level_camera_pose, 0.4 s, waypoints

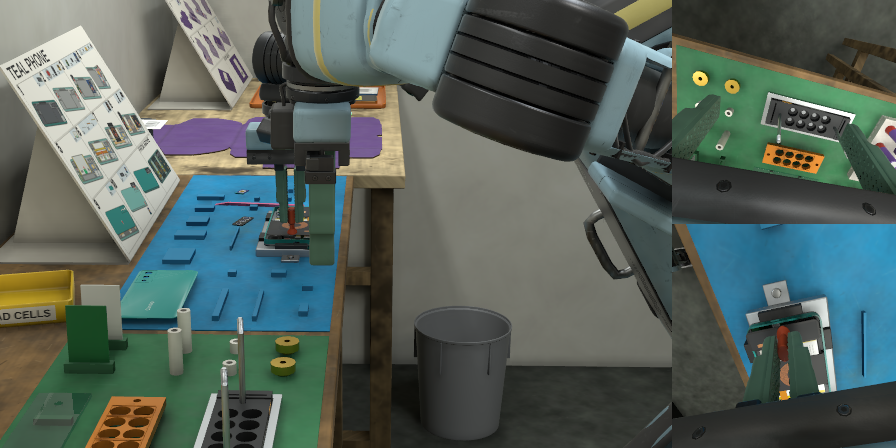R -62 421 1420, 1 100 2, -100 1 3, 9. L -13 296 943, -1 100 1, 0 1 -100, 110. Base. Camera 477, 0 29 96, 100 0 0
R485605605501600502400501503009 L497574486499600501500501400110 B500500500

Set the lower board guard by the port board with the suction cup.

R484606605501600502400501503000
